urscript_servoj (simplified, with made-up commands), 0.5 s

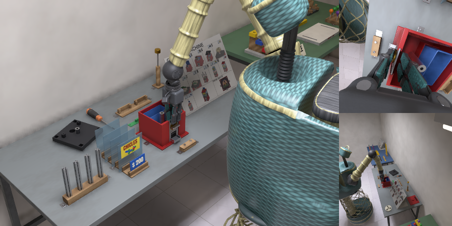R joints 142 8 17 129 -48 -23 -26, 554 -132 127, 0 -1 -100, 99 -16 0, 22. Torso joints 596. Base. Camera -340 1161 1191, 48 -68 -55, -82 -58 0
servoj([2.4852, 0.1462, 0.3014, 2.2580, -0.8453, -0.4067, -0.4507])
rq_move(205)
set_torso([0.596])
set_base([0.000, 0.000, 0.0000])

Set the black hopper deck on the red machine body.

servoj([2.4968, 0.2023, 0.4003, 2.1518, -0.7833, -0.5815, -0.5380])
rq_move(44)
set_base([0.000, 0.000, 0.0002])
